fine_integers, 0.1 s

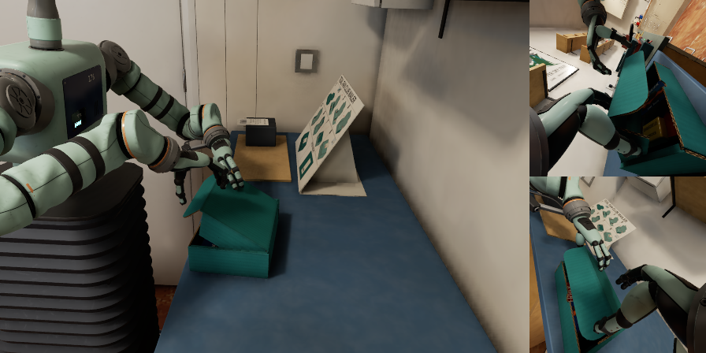R 390 -182 1020, 14 22 -97, 82 53 23, 70, tips 13 -2 104, 18 80 105, 3 81 105. L 439 -46 969, 43 -30 -85, -23 87 -43, 70, tips 14 2 105, 18 -81 105, 3 -81 105. Base. Camera 533 -883 1382, -2 91 -42, 100 4 2
39036,-18219,101968,14613,27318,3999,6998,1293,-213,10430,1795,8038,10528,305,8050,10482,43903,-4608,96930,-4568,26638,-5427,7029,1411,185,10491,1787,-8092,10507,300,-8117,10489,0,0,0

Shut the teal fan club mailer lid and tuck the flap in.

39512,-15838,100853,16790,27326,3569,7025,1311,-196,10423,1815,7978,10525,303,8052,10478,43935,-4600,96885,-4587,26659,-5429,6960,1313,174,10392,1845,-7949,10527,299,-8121,10484,-1,2,0
